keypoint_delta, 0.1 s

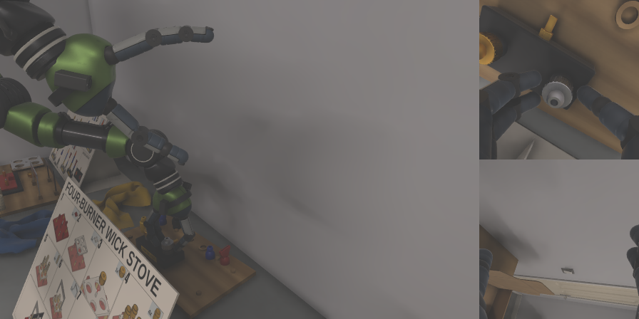R -61 91 422, 97 24 10, 24 -97 3, 126, tips 0 -75 146, 12 74 147, -12 74 147. L -168 499 717, -16 98 6, 91 17 -38, 34, tips 0 26 145, 12 -25 146, -12 -25 146. Base. Camera 562, 0 37 93, 100 0 0

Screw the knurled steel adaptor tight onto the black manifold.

R500500500500500500500500500t500500500i500500500m500500500 L501500499498498505504500497t500500500i500501500m500500499 B500500500
